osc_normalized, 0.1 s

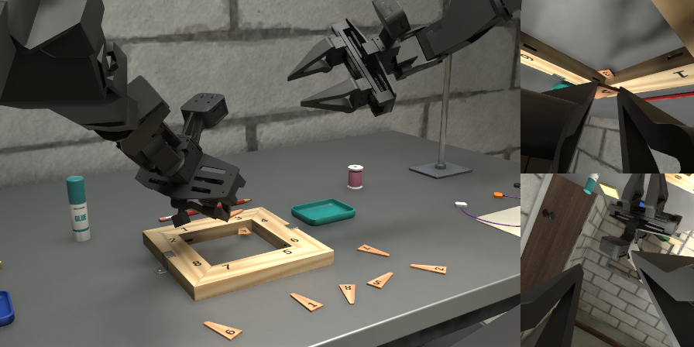R 511 -119 225, 38 89 -25, -75 13 -65, 45. L 551 -1 59, 24 -67 -70, 94 34 0, 19. Camera -74 403 333, 76 -58 -28, -61 -79 -2

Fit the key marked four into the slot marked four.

[0.000, 0.000, 0.000, 0.000, 0.000, 0.000, -0.35, 0.002, -0.003, -0.034, 0.000, 0.000, 0.000, 0.58]
